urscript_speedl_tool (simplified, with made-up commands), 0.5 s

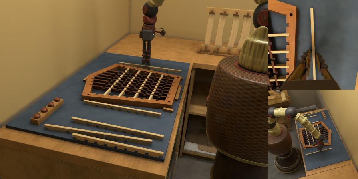R 92 473 1408, 0 100 -1, 27 1 96, 19. Base. Camera 537, 2 42 91, 100 -4 0

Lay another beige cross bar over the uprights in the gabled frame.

speedl(in_tool([0.000, 0.001, 0.038, -0.01, -0.01, 0.00]), a=5)
rq_move(218)
set_base([0.000, 0.000, 0.000])
